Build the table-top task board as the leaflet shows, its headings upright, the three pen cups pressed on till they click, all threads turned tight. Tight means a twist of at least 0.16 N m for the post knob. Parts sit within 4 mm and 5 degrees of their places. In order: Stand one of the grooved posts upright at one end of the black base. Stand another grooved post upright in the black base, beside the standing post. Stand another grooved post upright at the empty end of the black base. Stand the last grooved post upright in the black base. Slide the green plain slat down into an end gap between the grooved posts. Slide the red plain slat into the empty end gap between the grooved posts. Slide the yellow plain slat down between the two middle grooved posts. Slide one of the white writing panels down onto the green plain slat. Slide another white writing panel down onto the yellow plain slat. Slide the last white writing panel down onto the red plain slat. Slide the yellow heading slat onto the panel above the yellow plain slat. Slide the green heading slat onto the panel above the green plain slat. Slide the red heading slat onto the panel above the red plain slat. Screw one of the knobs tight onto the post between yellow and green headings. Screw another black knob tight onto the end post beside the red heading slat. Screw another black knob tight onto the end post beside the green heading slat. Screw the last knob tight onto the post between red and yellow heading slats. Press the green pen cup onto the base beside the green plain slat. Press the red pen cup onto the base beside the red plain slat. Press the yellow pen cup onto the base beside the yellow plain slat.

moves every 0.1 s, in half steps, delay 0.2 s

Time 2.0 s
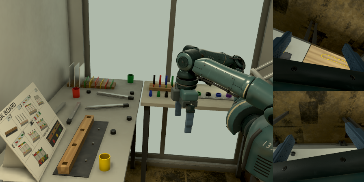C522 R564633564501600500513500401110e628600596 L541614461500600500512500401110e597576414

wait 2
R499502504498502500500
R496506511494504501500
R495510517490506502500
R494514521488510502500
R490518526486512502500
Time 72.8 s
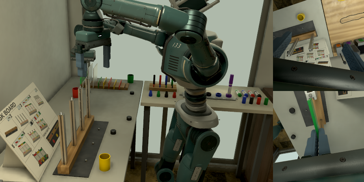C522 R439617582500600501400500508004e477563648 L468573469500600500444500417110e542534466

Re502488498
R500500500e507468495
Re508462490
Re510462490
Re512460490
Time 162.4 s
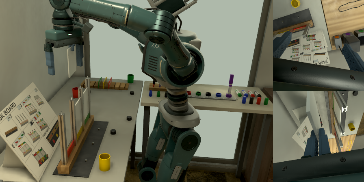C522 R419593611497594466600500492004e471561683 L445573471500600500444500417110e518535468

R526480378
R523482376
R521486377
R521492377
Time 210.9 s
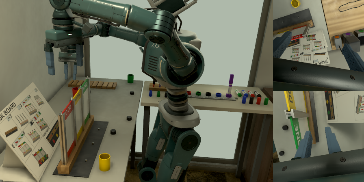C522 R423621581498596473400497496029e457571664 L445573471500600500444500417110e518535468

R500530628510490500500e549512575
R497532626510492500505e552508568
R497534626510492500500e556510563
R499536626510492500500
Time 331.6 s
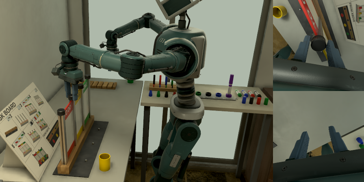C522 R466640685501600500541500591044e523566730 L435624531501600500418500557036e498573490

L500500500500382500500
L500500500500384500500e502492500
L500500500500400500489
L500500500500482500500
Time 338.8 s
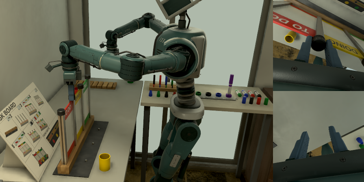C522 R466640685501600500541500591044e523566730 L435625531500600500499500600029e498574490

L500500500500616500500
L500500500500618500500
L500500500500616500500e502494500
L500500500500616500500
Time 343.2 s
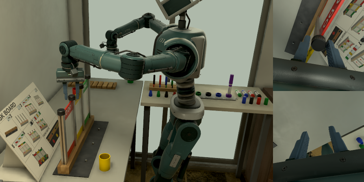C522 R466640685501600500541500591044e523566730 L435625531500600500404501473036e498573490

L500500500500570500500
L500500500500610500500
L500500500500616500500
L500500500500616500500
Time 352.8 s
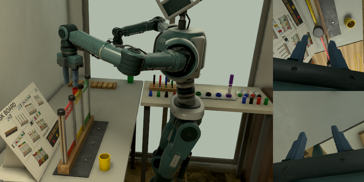C522 R475640711500600500541500591054e544574739 L435607531500600500579500438044e497569492

R530532590502432500500
R524530583500412500503
R523528577500404500500 L500502500
R523528577500402502504
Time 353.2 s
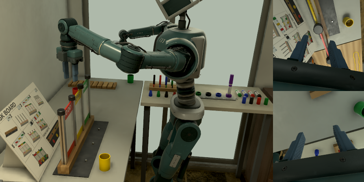C522 R483648733501600500511500599061e557581740 L435603531500600500579500438044e496568492

R527530585502408502500
R528532591502418500500
R531540596500450500500
R530548594500482500500
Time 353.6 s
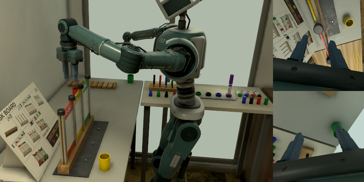C522 R488654751500600500443500582068e561584740 L435603531500600500579500438044e496568492

R521548565
R509542531
R504526510
R500508502
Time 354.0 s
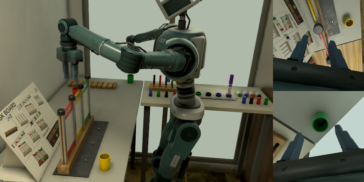C522 R495664770501600500426501567068e559584740 L435603531500600500579500438044e496568492

hold
hold
hold
hold
R500524498
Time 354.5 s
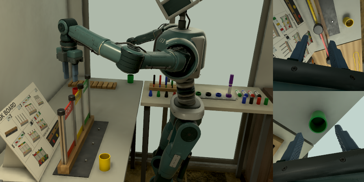C522 R495667771501600500426501567068e558584740 L435603531500600500579500438044e496568492

R500550498500500502496
R500556500
R500550500500500500493
R500548500e473514497
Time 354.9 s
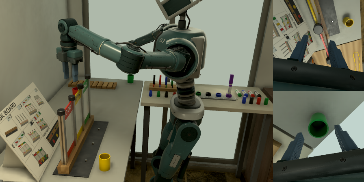C522 R495674771500600500426500567064e555584740 L435603531500600500579500438044e496568492

R500542500
R500524500
hold
R500500500
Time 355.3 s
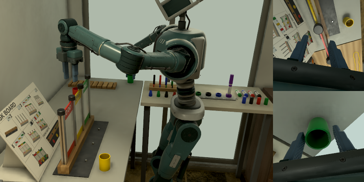C522 R495684771501600500426500567060e550586740 L435603531500600500579500438044e496568492

R500500500500500500460
R500500500500500500460
R500500500500500500460
R500500500500500500460
R500500500500500500490
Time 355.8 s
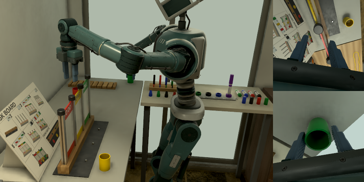C522 R495684771500600500426500567050e549587740 L435603531500600500579500438044e496568492

R500500500500500500490
R500500500500500500490
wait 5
R499482492
R496464476
R494462440
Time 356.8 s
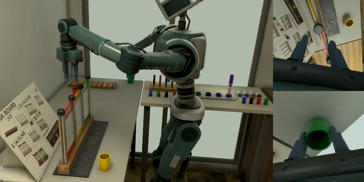C522 R495684771501600500426500567047e549587740 L435603531500600500579500438044e496568492

R492470406500498500500
R488478386500490500500
R485482381500480500500
R483486377500468500500
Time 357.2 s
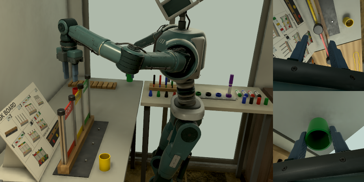C522 R493676755500600501425499566047e557585740 L435603531500600500579500438044e496568492

R483490377498456498500
R483490375498448498500
R481490377500444500500
R479492378500444500500e438492494
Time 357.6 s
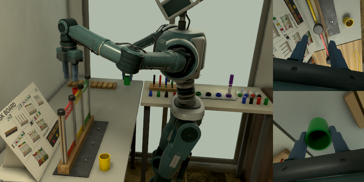C522 R489673728500600501410500543047e557585740 L435603531500600500579500438044e496568492

R479492378498444500500e425490489
R477492378498444500500e416492482
R477494378500444500500e406494474
R477494378500444498500
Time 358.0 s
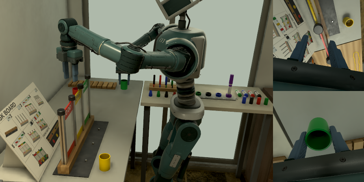C522 R485671701500600500400500501047e544584739 L435603531500600500579500438044e496568492

R477494378498444498500
R475494378498444500500
R475494378500444500500
R475494378500444500500e403498421
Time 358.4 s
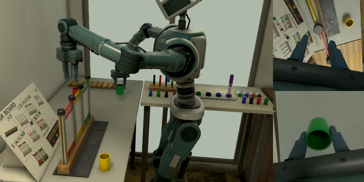C522 R479670674500600500409500458047e522583731 L435603531500600500579500438044e496568492

R473496381498444500500e412494414
R473496379498444500500
R473496379500446500500
R473498379500448500500
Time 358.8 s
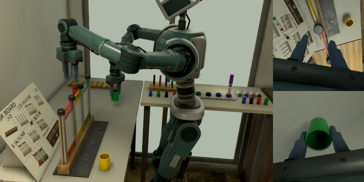C522 R473669647501600500435500424047e500583714 L435603531500600500579500438044e496568492

R471500377498454502500
R473504379498470502500
R473504381498482500500
R471506379
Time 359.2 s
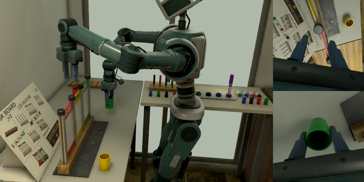C522 R467669620500600500467500406047e486585691 L435603531500600500579500438044e496568492

R471512381
R472520387
R474526399
R482532432
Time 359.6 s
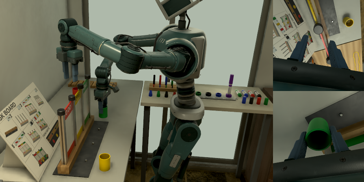C522 R461671594501600500473500404047e481591665 L435603531500600500579500438044e496568492

R490534465
R494522489
hold
hold
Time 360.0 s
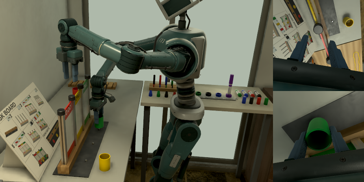C522 R457678580500600500472500404047e484598647 L435603531500600500579500438044e496568492

R498500502
hold
R498504502
R500510502502500500500
R500512500
R500512500
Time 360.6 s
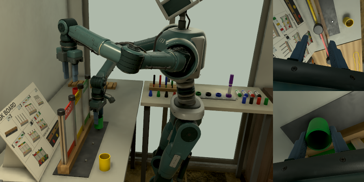C522 R457679581500600499472499404047e484598647 L435603531500600500579500438044e496568492

R500510500
R500510500
R500512500
R498514500
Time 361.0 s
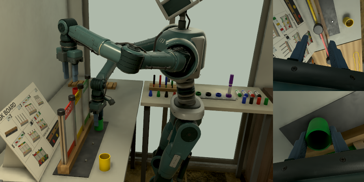C522 R457681581500600500472500404047e484600646 L435603531500600500579500438044e496568492

R498512500
R498516500
R498520500
R498524500
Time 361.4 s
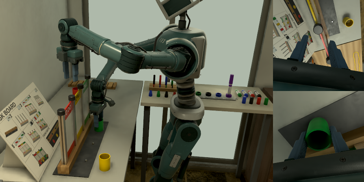C522 R457683581500600500472500404047e485601645 L435603531500600500579500438044e496568492

R498528500
R498534500
R498502498
hold
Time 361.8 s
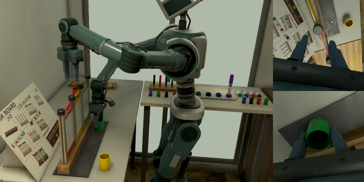C522 R457683581500600500472500404047e485601645 L435603531500600500579500438044e496568492

R498502498
hold
hold
hold
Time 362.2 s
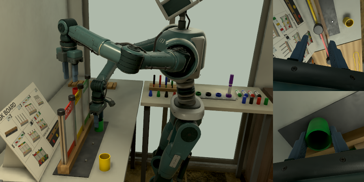C522 R457683581500600500472500404047e485601645 L435603531500600500579500438044e496568492

hold
R498498500
R498494500
R498492498
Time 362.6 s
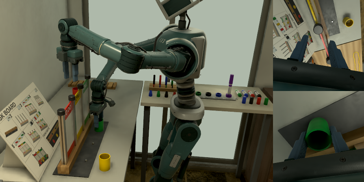C522 R457683581500600500472500404047e485601645 L435603531500600500579500438044e496568492

hold
R500500500
hold
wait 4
R498500500500500500515
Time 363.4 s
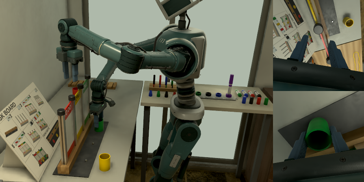C522 R457683581500600500472500404047e485601646 L435603531500600500579500438044e496568492

hold
hold
hold
hold
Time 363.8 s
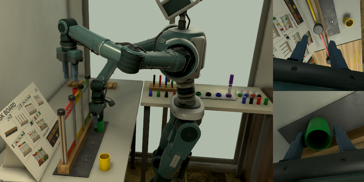C522 R457683581500600500472500404062e485601646 L435603531500600500579500438044e496568492

hold
R500478500
R500454502
R506442513
R517446529
R537462563
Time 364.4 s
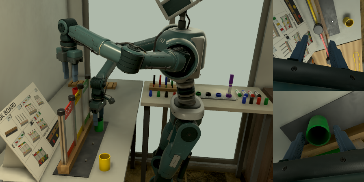C522 R457678581500600500472500404062e484598647 L435603531500600500579500438044e496568492

R554480592
R563494609
R565504608
R553506586
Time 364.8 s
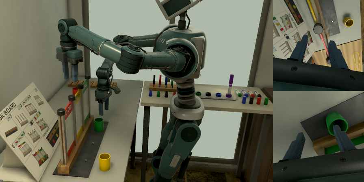C522 R465669594500600500472500404062e481590664 L435603531500600500579500438044e496568492

R539504560
R520504533
R506502511
hold
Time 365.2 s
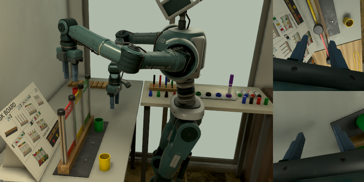C522 R477670613500600500472500404062e483587683 L435603531500600500579500438044e496568492

hold
hold
B500501506
B500502515
B499503526
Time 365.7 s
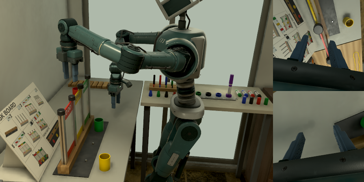C522 R478670614500600500472500404062e484587684 L435603531500600500579500438044e496568492

B499505537
B499506546
B499507554
B498508562
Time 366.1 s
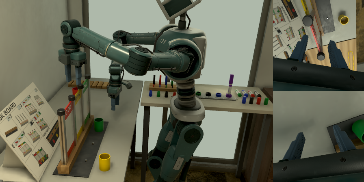C522 R477670606500600500479500402062e478587676 L441603520500600500583500445044e505568486

B498508568
B498509572
B498509575
B498510577
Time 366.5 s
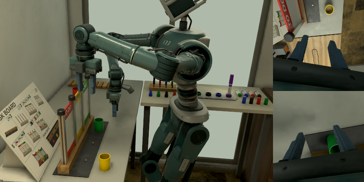C522 R479670586500600500498500400062e467587655 L459603494500600500592500461044e529568474

B498510577
B498509575
B498509573
B498509567
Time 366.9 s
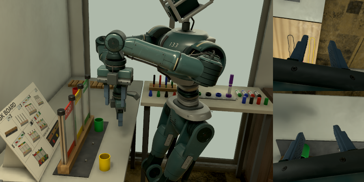C522 R486670562500600500521500402062e458587627 L489603468500600500599500484044e561568464

B498508562
B498507555
B499505546
B499504536
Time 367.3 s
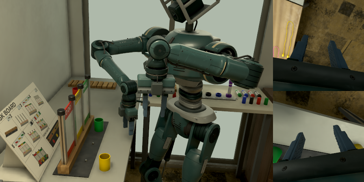C522 R498670542500600501542500409062e457587600 L520603451500600500600500505044e592568463

B500503527
B500502516
B500501506
hold
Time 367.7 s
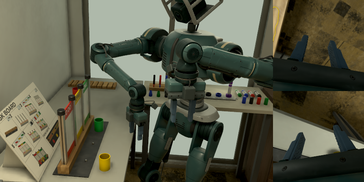C522 R506670533500600500552500415062e458587585 L538603445500600500599500517044e608568465

hold
hold
hold
R484498525
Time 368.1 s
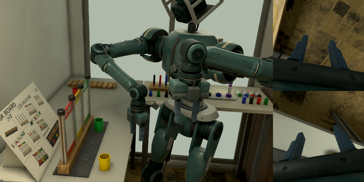C522 R506670532500600500553500415062e458587583 L540603445500600500598500518044e610568465

R465498555
R449498582
R442500599
R439498608
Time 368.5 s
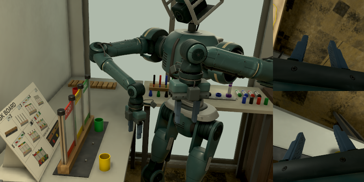C522 R503670538500600500553500415062e455586589 L540603444500600500598500518044e610568465

R438496612500502500500
R439492614502512500500e483480639 Le500500500
R440490612502524500503e499478644
R440488610502538502500
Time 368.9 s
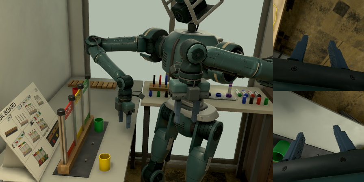C522 R490669561500600500552499415062e447584616 L540603444500600500598500518044e610568465

R438486612502552502500
R436484612500560500500
R436482611500564500500
R434482611502566500500
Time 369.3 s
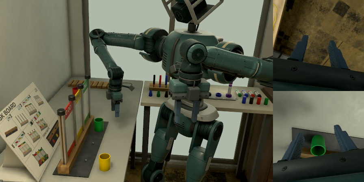C522 R477666586500600500527500404065e451581650 L540603444500600500598500518044e610568465

R432482609502566502500
R432484609502564500500
R430484610502564500503
R430484610502566500500e584524552
